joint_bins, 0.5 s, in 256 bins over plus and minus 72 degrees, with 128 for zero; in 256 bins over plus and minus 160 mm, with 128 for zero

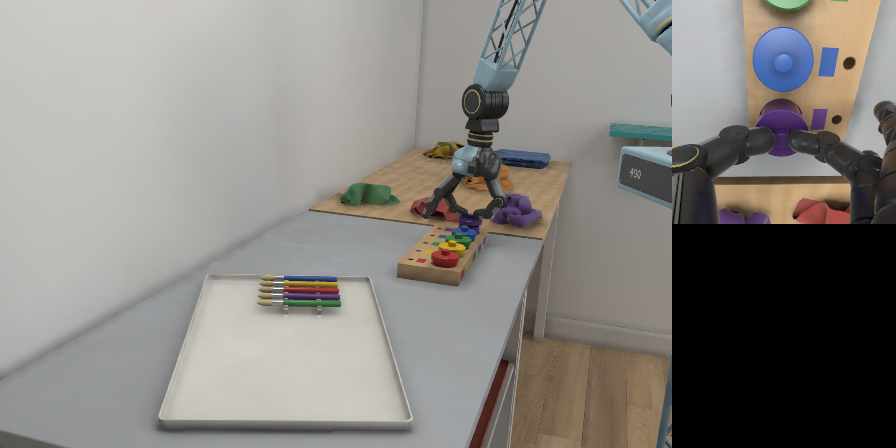R joints 64 40 0 119 4 18 -38, 313 -511 72, 4 -3 -100, 86 -51 5, 12, tips 0 -21 158, 30 99 174, 0 14 160, -30 99 174. Torso joints 553. Base. Camera 962 1182 510, -18 -95 -25, -98 18 4

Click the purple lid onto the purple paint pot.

137 128 136 131 130 121 123 0 128 128 128 128 131 126 128 128 128 128 131 126 128 128 128 128
